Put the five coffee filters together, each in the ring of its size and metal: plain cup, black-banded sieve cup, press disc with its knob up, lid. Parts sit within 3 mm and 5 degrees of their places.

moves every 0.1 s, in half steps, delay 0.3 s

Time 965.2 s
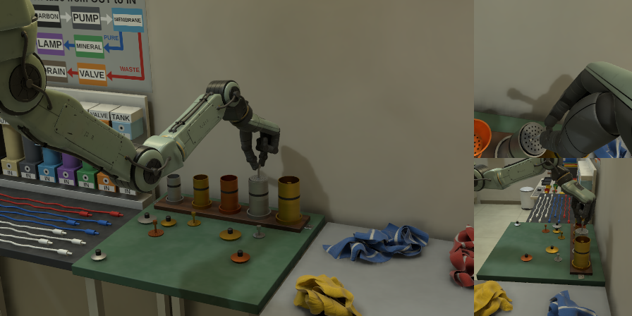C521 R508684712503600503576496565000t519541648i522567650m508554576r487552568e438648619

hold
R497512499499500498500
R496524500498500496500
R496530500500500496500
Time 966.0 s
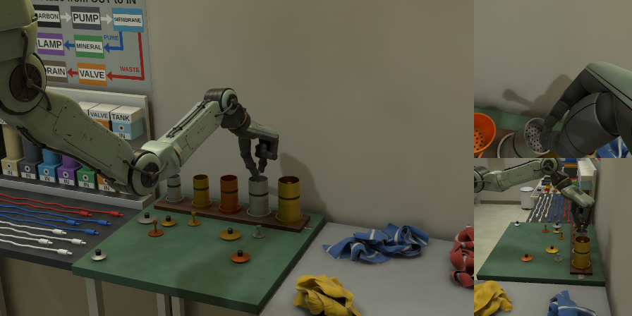C521 R508690712506600502576494565000t520541648i522567650m508554576r487552568e436650618

R500500500
hold
hold
R500500500t501506498i500494498
Rt500501500i500499500
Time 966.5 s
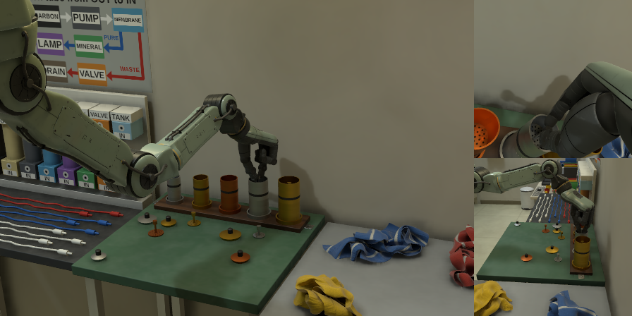C521 R508692712506600502576494565000t520541648i522567650m508554576r487552568e436650617

Rt500499500i500501500
hold
R500498500t500499500i500501500
R500494500i500501500
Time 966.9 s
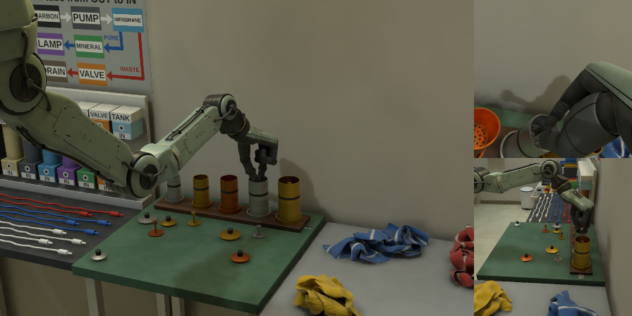C521 R508692712506600502576494565002t520540648i522568650m508554576r487552568e436650617

R500486500t500495500i499506500m500500501r500500501
R500480496t500491500i498511500m500501504r500498505
R498480481500496500500t500491500i498512500m500500506r500499506
R497486461500492500500t500495500m500498509r500499506
